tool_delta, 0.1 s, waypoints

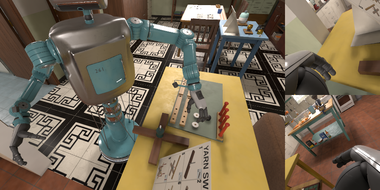R -506 570 269, 84 35 -41, -51 30 -80, 96, tips 15 -12 123, 21 106 124, 4 106 125. L 239 568 433, -7 99 -10, -47 5 88, 55, tips 15 -12 124, 21 -82 125, 4 -82 125. Base. Camera 678, -3 69 72, 100 4 0

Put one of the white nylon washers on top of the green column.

R500500500 L485497519497494508501t500501500i500500500m500499500 B500500500
